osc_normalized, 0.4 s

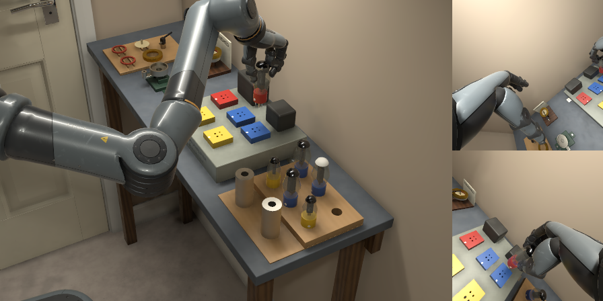R 666 -75 193, 1 3 -100, 92 39 2, 28, tips 18 25 123, 26 70 125, 6 69 124, -14 43 56. L 576 230 398, 0 0 -100, -100 0 0, 96, tips 17 13 122, 29 -106 123, 6 -107 125, -18 -107 121. Camera 171 -1111 898, 29 72 -63, 93 -37 0

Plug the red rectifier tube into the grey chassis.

[-0.111, 0.544, -0.019, 0.002, -0.012, -0.210, 0.72, -0.008, -0.003, 0.001, 0.000, 0.000, 0.000, 0.000, 0.000, 0.000, 0.000, 0.000, 0.000, 0.000, 0.000, 0.000, 0.000, 0.000, 0.000, -1.00, 0.000, 0.000, 0.000, 0.000, 0.000, 0.000, 0.000, 0.000, 0.000, 0.000, 0.000, 0.000]
